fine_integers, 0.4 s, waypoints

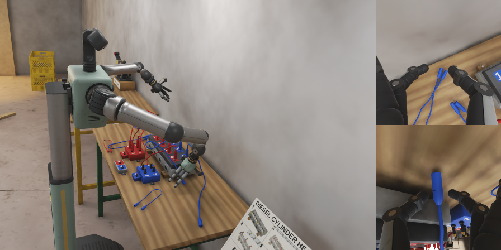R 526 -211 46, -18 33 -93, -86 -51 -1, 34, tips 0 -27 144, 23 99 132, 0 25 146, -23 99 132. L 683 465 297, 66 -28 -70, -46 -88 -7, 34, tips 0 26 145, 23 -101 131, 0 -25 147, -23 -102 129. Base. Camera -190 -1624 1026, 42 82 -38, 90 -42 9
52629,-21113,4647,-25230,14291,4873,3403,0,-2684,14437,2303,9893,13218,0,2489,14591,-2303,9936,13216,68315,46498,29669,27000,-7031,11604,3387,0,2648,14484,2303,-10095,13072,0,-2508,14668,-2303,-10241,12923,0,0,0

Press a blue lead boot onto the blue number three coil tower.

53154,-21918,6935,-25228,14291,4876,3491,0,-2709,14465,2303,10231,12929,0,2593,14569,-2303,10192,12957,68304,46507,29671,27001,-7031,11604,3386,0,2658,14476,2303,-10322,12850,0,-2497,14674,-2303,-10236,12927,-2,8,-1
